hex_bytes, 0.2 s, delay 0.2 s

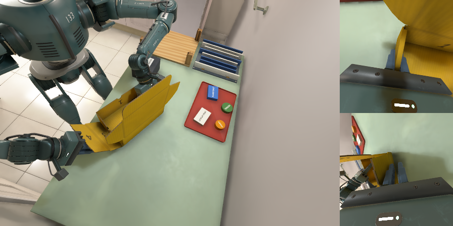R -193 630 212, 65 70 31, -49 69 -54, 11. L 15 666 446, 39 85 -36, -68 -1 -74, 9. Base. Camera 1554, 10 85 51, 99 -12 0

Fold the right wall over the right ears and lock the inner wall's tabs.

8017637D98128D08048BB800800800800800800FFF800800800
